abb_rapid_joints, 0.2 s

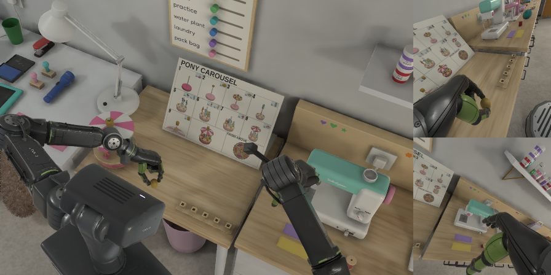R joints 109 38 -75 106 -103 98 -115, 484 -129 360, 0 0 -100, 100 0 0, 96, tips 15 -12 123, 21 106 124, 4 106 125, -13 107 122, -28 104 102. L joints 75 89 -103 116 104 -28 -6, 365 304 39, -14 -33 -93, -92 39 0, 11, tips 15 -27 124, 15 -63 126, 7 -44 65, -10 -41 58, -21 -40 52. Torso joints 356. Base. Camera -112 -392 1329, 45 43 -78, 72 -70 3
T_ROB_R: MoveAbsJ [108.9,38.2,-74.5,105.6,-102.6,97.6,-115.3], vmax, fine, tool0;
T_ROB_R: g_MoveTo 96.0;
T_ROB_R: Set_thumb [15.0,-12.0,123.1];
T_ROB_R: Set_index [21.1,105.6,124.2];
T_ROB_R: Set_middle [4.0,106.3,125.3];
T_ROB_R: Set_ring [-12.5,106.7,121.6];
T_ROB_R: Set_little [-28.1,104.4,102.2];
T_ROB_L: MoveAbsJ [74.6,89.3,-102.5,116.2,103.5,-27.5,-5.5], vmax, fine, tool0;
T_ROB_L: g_MoveTo 11.4;
T_ROB_L: Set_thumb [15.2,-27.0,124.4];
T_ROB_L: Set_index [15.1,-63.0,125.8];
T_ROB_L: Set_middle [6.9,-43.8,65.2];
T_ROB_L: Set_ring [-9.9,-41.0,57.6];
T_ROB_L: Set_little [-21.5,-40.5,51.9];
Set_torso [356.3];
Set_base [0.0,0.0,0.0];

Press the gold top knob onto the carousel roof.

T_ROB_R: MoveAbsJ [108.8,38.1,-74.6,105.6,-102.7,97.6,-115.3], vmax, fine, tool0;
T_ROB_L: MoveAbsJ [78.9,93.8,-96.6,114.9,111.5,-38.5,-10.6], vmax, fine, tool0;
T_ROB_L: g_MoveTo 0.0;
T_ROB_L: Set_thumb [16.1,-36.1,122.4];
T_ROB_L: Set_index [16.3,-53.5,123.3];
T_ROB_L: Set_middle [6.8,-43.7,63.2];
T_ROB_L: Set_ring [-9.9,-41.3,56.8];
T_ROB_L: Set_little [-21.2,-40.7,51.6];
Set_base [0.0,-0.1,0.0];
